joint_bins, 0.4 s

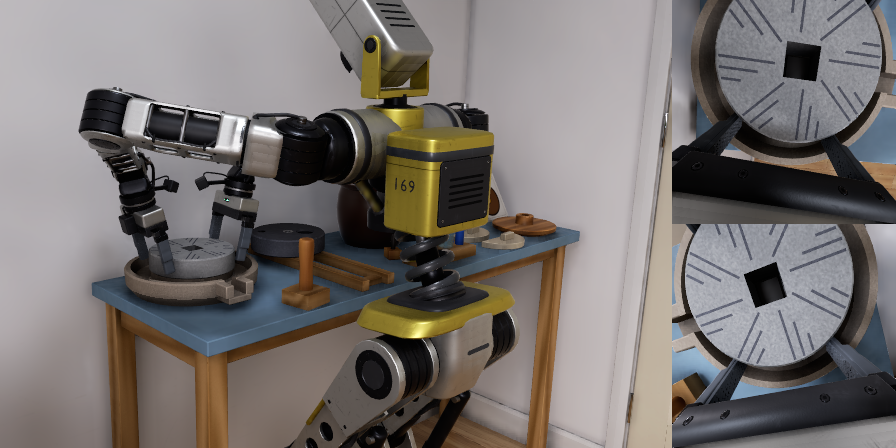R joints 85 8 -97 81 -91 68 -12, 453 71 73, 2 24 -97, 99 -10 0, 110. L joints 106 48 -126 92 -66 58 -64, 470 236 73, -2 -24 -97, -99 10 -1, 110. Torso joints 334. Base. Camera -882 1024 527, 70 -67 -23, -69 -72 2

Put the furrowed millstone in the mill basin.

133 134 122 133 132 130 128 255 123 136 137 125 117 138 128 255 128 128 128 128
